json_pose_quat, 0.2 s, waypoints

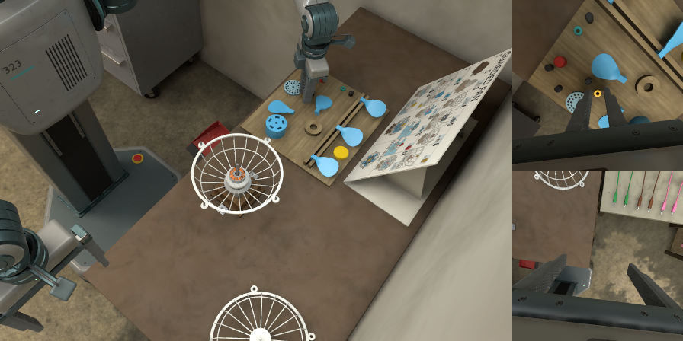R 508 -267 237, 0 0 -100, 0 -100 0, 128. L 484 493 36, 0 0 -100, 77 -63 0, 26. Base. Camera 841 -210 952, -29 40 -87, 78 63 3
{"right": {"position": [0.508, -0.267, 0.237], "rotation": [0.001, 1.000, 0.000, -0.001], "gripper": 0.128}, "left": {"position": [0.484, 0.493, 0.036], "rotation": [0.001, -0.904, -0.428, 0.000], "gripper": 0.026}, "base": [0.000, 0.000, 0.000]}

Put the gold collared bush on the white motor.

{"right": {"position": [0.507, -0.268, 0.237]}, "left": {"position": [0.484, 0.493, 0.032], "rotation": [0.001, -0.904, -0.428, -0.001]}}
